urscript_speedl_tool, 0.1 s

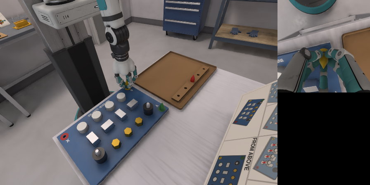R -97 465 521, 0 100 0, 93 0 -37, 14, tips 0 -16 147, 16 -5 147, 9 12 146, -8 11 147, -14 -4 146. Camera 513, -6 71 70, 100 8 0

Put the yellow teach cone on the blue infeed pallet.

speedl(in_tool([0.002, -0.003, 0.022, 0.00, 0.00, 0.00]), a=5)
rq_move(255)
set_thumb([0.000, 0.000, 0.000])
set_index([0.000, 0.000, 0.000])
set_middle([0.000, 0.000, 0.000])
set_ring([0.000, 0.000, 0.000])
set_little([0.002, -0.012, 0.009])
